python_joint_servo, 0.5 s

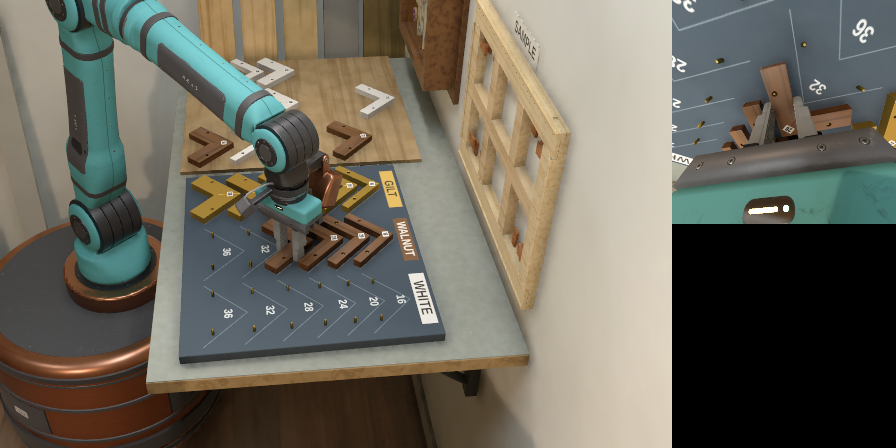R joints 56 6 98 0 76 -95, 421 -538 34, 0 0 -100, -63 78 0, 27. Camera 254 -1600 946, 18 76 -62, 97 -23 0
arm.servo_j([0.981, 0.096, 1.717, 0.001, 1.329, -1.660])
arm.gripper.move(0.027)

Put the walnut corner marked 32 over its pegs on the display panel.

arm.servo_j([0.980, 0.095, 1.711, 0.000, 1.337, -1.660])
arm.gripper.move(0.042)
